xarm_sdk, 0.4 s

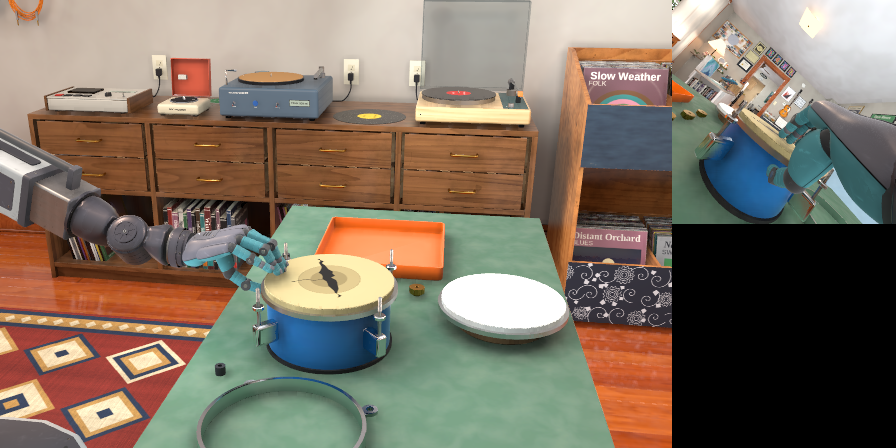R 666 -380 107, 68 -30 -67, 62 -27 74, 44, tips 15 18 122, 21 77 123, 4 77 123, -13 77 119, -27 79 107. Base. Camera 504 -1436 592, 24 91 -35, 97 -25 0
arm.set_servo_cartesian([666.2, -379.5, 107.5, 132.4, 0.1, 66.4])
arm.set_gripper_position(400)
arm.move_thumb(14.7, 18.1, 121.8)
arm.move_index(21.2, 77.0, 123.0)
arm.move_middle(4.1, 77.0, 123.2)
arm.move_ring(-12.7, 77.5, 119.4)
arm.move_little(-27.3, 79.0, 107.0)
base.move(0.0, 0.0, 0.0)

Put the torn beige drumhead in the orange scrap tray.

arm.set_servo_cartesian([666.9, -379.7, 107.8, 132.4, 0.1, 66.4])
arm.set_gripper_position(305)
arm.move_thumb(14.7, 23.1, 121.8)
arm.move_index(21.2, 72.0, 123.0)
arm.move_middle(4.1, 71.0, 123.2)
arm.move_ring(-12.7, 72.5, 119.4)
arm.move_little(-27.3, 74.0, 108.0)
base.move(-0.1, 0.1, 0.0)
